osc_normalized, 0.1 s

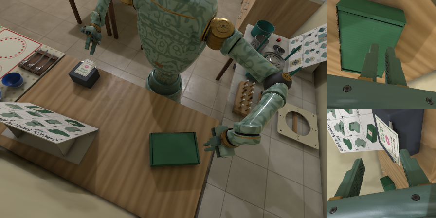R 320 -383 879, 87 37 -32, -30 -10 -95, 55. L 484 445 952, 14 -20 -97, 81 58 -1, 12. Base. Camera 747 296 1587, -44 -14 -89, -52 85 12

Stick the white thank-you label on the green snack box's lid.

[0.002, 0.002, -0.003, -0.002, -0.002, 0.006, 0.00, 0.000, 0.000, 0.000, 0.000, 0.000, 0.000, 0.78, 0.000, 0.000, 0.000]
